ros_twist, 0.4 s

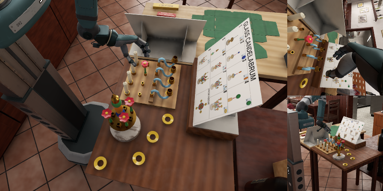R 478 114 255, 57 -32 -76, 55 83 7, 54, tips 15 12 124, 21 81 126, 4 82 125. Base. Camera 626 -380 799, -15 50 -86, 98 21 -5

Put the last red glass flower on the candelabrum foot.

twist: {linear: {x: -0.023, y: 0.169, z: -0.142}, angular: {x: -0.28, y: -0.26, z: 0.66}}
gripper: {position: 0.054}
thumb: {thumb_x: 0.000, thumb_y: 0.000, thumb_z: 0.000}
index: {index_x: 0.000, index_y: 0.000, index_z: 0.000}
middle: {middle_x: 0.000, middle_y: 0.000, middle_z: 0.000}
cmd_vel: {linear: {x: 0.000, y: 0.000}, angular: {z: 0.000}}
